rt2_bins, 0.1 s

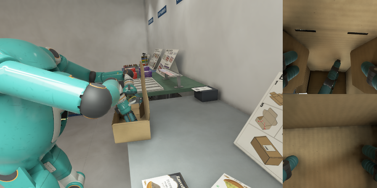R 456 -35 822, 39 -8 -92, -10 -99 4, 93, tips 0 -55 145, 12 54 146, -12 55 146. L 450 130 856, -6 -70 -72, 100 -9 0, 91, tips 0 55 145, 12 -54 147, -12 -53 146. Base. Camera 402 -735 1197, 12 95 -29, 98 -16 -9

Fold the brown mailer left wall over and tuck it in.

0 128 128 128 128 128 128 66 128 128 128 128 128 128 128 128 128 128 124 128 128 128 128 67 128 128 128 128 128 128 128 128 128 128 128 128
